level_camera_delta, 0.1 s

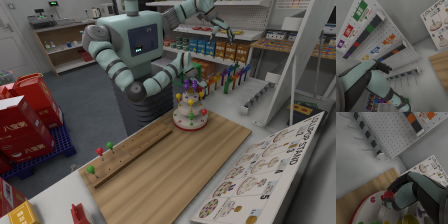R 137 456 717, -5 100 -7, 82 0 -57, 19, tips 13 23 104, 18 54 105, 4 54 105. L 235 220 805, 0 100 0, -96 0 28, 81, tips 13 10 103, 18 -89 104, 3 -90 105. Base. Camera 577, -4 61 79, 100 7 0

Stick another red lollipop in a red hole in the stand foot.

R500502500500500500485t500510498i499495499m500494498 L500500500 B500500500
